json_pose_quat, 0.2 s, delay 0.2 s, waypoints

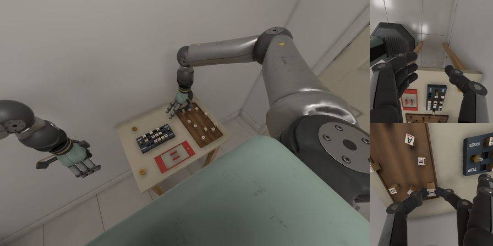R 546 -291 897, -1 6 -100, 10 99 6, 11, tips 0 -15 144, 23 89 140, 0 13 146, -23 90 139. L 471 199 949, 0 0 -100, 100 0 0, 52, tips 0 35 145, 23 -34 147, 0 -34 147, -23 -34 147. Base. Head -31 56. Camera 116 -38 1501, 48 -29 -83, -52 -85 0
{"right": {"position": [0.546, -0.291, 0.897], "rotation": [0.007, -0.050, -0.998, -0.032], "gripper": 0.011, "thumb": [0.000, -0.015, 0.144], "index": [0.023, 0.089, 0.140], "middle": [0.000, 0.013, 0.146], "ring": [-0.023, 0.090, 0.139]}, "left": {"position": [0.471, 0.199, 0.949], "rotation": [0.002, -0.708, -0.706, 0.001], "gripper": 0.052, "thumb": [0.000, 0.035, 0.145], "index": [0.023, -0.034, 0.147], "middle": [0.000, -0.034, 0.147], "ring": [-0.023, -0.034, 0.147]}, "base": [0.000, 0.000, 0.000], "head": [-0.548, 0.972]}

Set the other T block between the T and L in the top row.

{"right": {"position": [0.548, -0.198, 0.897], "rotation": [0.034, 0.354, -0.932, -0.070], "gripper": 0.000, "thumb": [0.000, -0.004, 0.140], "index": [0.023, 0.083, 0.143], "middle": [0.000, -0.004, 0.138], "ring": [-0.023, 0.088, 0.141]}, "left": {"position": [0.472, 0.200, 0.948], "gripper": 0.051}, "head": [-0.537, 0.973]}
